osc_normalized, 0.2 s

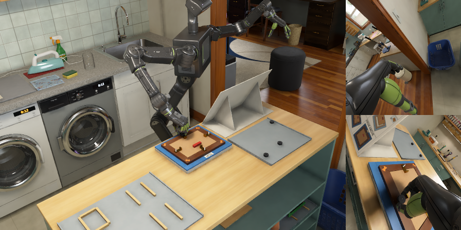R 108 -545 62, 0 0 -100, 100 10 0, 10, tips 15 31 124, 15 66 125, 7 45 63, -10 41 56, -22 41 51. L 507 339 331, 0 0 -100, -100 0 0, 96, tips 15 12 123, 21 -106 124, 4 -106 125, -13 -107 122, -28 -104 102. Base. Camera 629 -1969 1061, -32 80 -50, 94 34 -6

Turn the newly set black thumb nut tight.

[-0.001, 0.005, -0.003, -0.002, 0.011, 0.552, 0.73, 0.007, -0.015, 0.001, 0.004, 0.015, 0.000, 0.000, 0.000, 0.000, 0.000, 0.000, 0.000, 0.000, 0.000, 0.000, -0.003, 0.002, 0.001, 0.000, 0.000, 0.000, -1.00, 0.000, 0.000, 0.000, 0.000, 0.000, 0.000, 0.000, 0.000, 0.000, 0.000, 0.000, 0.000, 0.000, 0.000, 0.000, 0.000, 0.000, 0.000]
